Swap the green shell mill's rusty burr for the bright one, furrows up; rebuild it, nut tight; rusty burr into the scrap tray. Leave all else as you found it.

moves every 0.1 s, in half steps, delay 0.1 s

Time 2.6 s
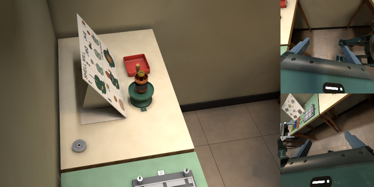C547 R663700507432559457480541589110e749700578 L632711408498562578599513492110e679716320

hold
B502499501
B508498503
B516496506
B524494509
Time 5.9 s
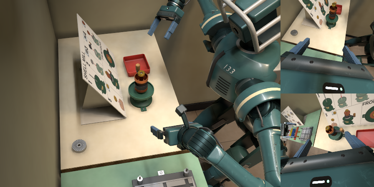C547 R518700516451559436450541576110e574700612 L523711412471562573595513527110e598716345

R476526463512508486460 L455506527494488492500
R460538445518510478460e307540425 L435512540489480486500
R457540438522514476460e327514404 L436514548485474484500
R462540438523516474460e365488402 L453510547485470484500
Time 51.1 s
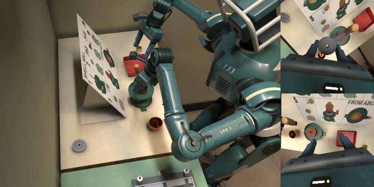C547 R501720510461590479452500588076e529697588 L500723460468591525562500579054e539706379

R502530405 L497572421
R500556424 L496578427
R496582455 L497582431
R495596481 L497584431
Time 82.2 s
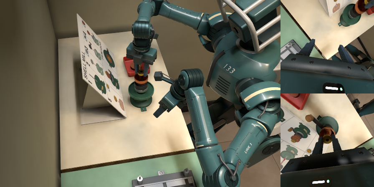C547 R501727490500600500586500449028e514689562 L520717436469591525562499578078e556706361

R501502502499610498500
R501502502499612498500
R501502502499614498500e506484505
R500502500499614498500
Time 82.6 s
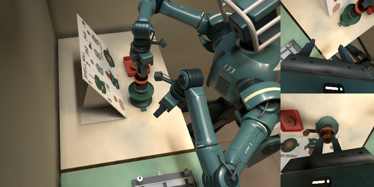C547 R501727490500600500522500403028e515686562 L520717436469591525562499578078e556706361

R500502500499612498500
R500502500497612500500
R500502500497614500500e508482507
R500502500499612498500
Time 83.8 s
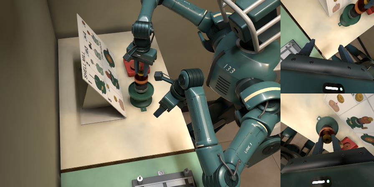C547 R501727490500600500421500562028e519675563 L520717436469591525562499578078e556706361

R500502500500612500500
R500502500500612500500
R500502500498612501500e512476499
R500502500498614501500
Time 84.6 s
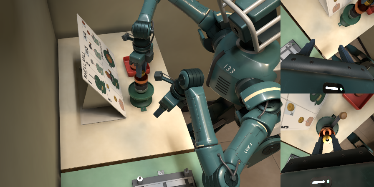C547 R501727490500600500566500575028e523666562 L520717436469591525562499578078e556706361

R500502500500614500500
R500502500500606500500
R500502500500568500500
hold
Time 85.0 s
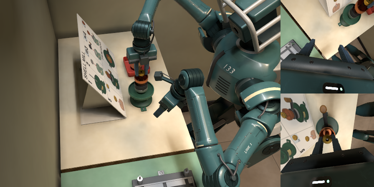C547 R501727490500600500599500514028e526661560 L520717436469591525562499578078e556706361

hold
hold
R500500500500500500500
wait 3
R500502500500492500510
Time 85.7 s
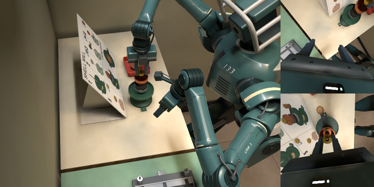C547 R501727490500600500599500512028e526661560 L520717436469591525562499578078e556706361

R500502500500478500509
R500500500500444500500
R500498500500412500500
R500500500500396500500
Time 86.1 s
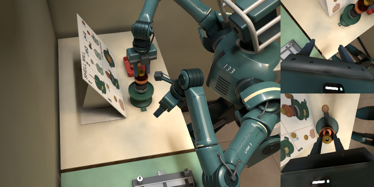C547 R501727490500600500588500548037e524664561 L520717436469591525562499578078e556706361

R500500500500394500500
R500500500500394500500e489520506
R500500500500394500500
R500500500500394503500
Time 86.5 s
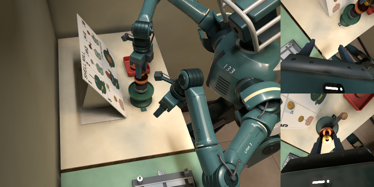C547 R501727490500600500529500596037e522669562 L520717436469591525562500578078e556706361

R500500500501392502500
R500500500500394500500
R500502500500392500500e494516502
R498502501500392500500
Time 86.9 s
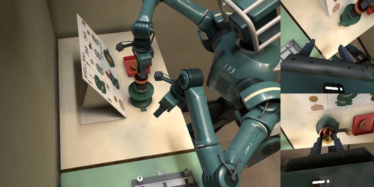C547 R501728490500600500454500589037e520673563 L520717436469591525562499578078e556706361

R500500500501394502500
R500500500500396500500
R500500500500394500500
R498500501500394500500
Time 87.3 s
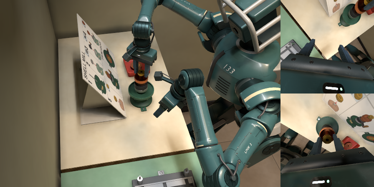C547 R501727490500600500405500531037e518678563 L520717436469591525562499579078e556706361

R500500500501392502500e494514499
R500500500501392502500
R502500499500394500500
R500500500500396500500
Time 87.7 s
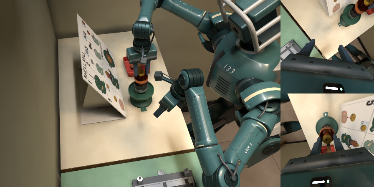C547 R501727490500600500411500455037e517681563 L520717436469591525562499578078e556706361

R498500501500394500500e496512501
R500500500501392502500
R500500500501394502500
R500502500500394500500
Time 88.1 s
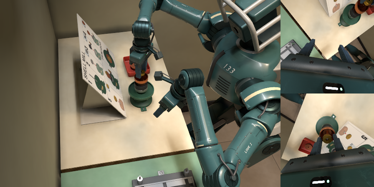C547 R501727490500600500468500405037e515685563 L520717436469591525562500578078e556706361

R500500500500394500500
R500500500501396502500e496510495
R500500500501400502477
R500500500502430499500
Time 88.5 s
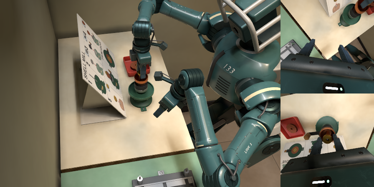C547 R501727490500600500541500409037e515688563 L520717436469591525562499578078e556706361

hold
R498500501500532500500
R498500501500582500500
R498500501500606500500e506480501
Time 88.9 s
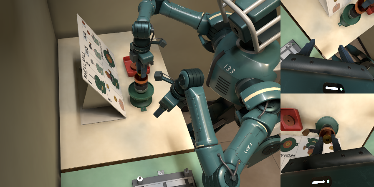C547 R501727490500600500529500404028e514688562 L520717436469591525562499579078e556706361

R498500501500612500500
R498500501500610500500
R498500501500612500500
R498500501500612500500e508478504
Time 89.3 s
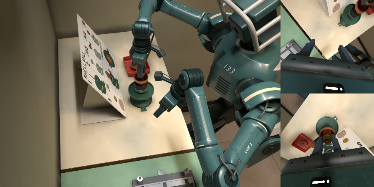C547 R501727490500600500452500412028e516684563 L520717436469591525562499578078e556706361

R498500501500612500500
R500500500500610500500
R500500500500610500500
R500500500499610498500
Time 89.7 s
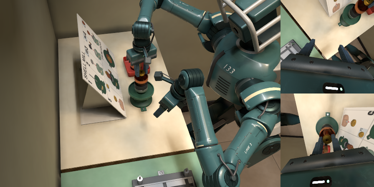C547 R501728490500600500403500474028e517680563 L520717436469591525562499578078e556706361

R500500500497608500500e510478503
R500500500500610500500
R500500500500608500500
R500500500500608500500
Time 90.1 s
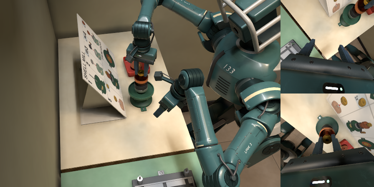C547 R501728490500600500414500550028e518676563 L520717436469591525562499578078e556706361

R500500500499610498500
R500500500499610498500
R500500500500608500500e512476499
R500500500499608498500
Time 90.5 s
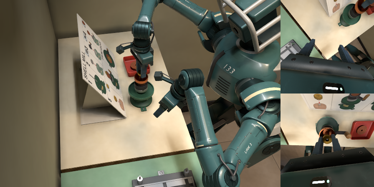C547 R501728490500600500476500597028e520672563 L520717436469591525562500578078e556706361

R500500500499608498500
R500500500500608500500
R500500500498608501500e513474497
R500500500498608501500
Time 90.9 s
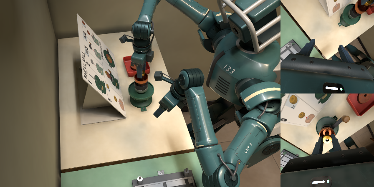C547 R501728490500600500553500585028e522668562 L520717436469591525562499578078e556706361

R500500500499608498500
R500500500499608498500
R500500500500602500500e515472493
R500500500500566500500
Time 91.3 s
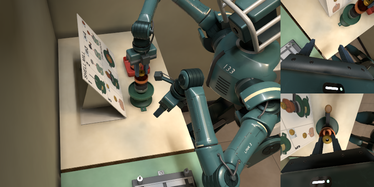C547 R501728490500600500597500524028e525663561 L520717436469591525562499578078e556706361

hold
hold
hold
R500500500500492500510
